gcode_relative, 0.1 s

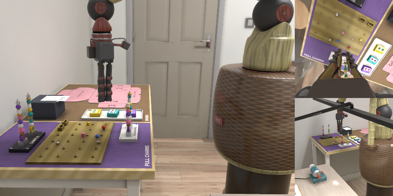R 615 -43 140, 0 -1 -100, 24 -97 1, 14. Base. Camera 661 808 368, -22 -94 -27, -97 22 1

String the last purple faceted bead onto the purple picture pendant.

G91 G1 X-15.0 Y8.3 Z9.3 A0.0 B-0.1 C1.8 S9.3
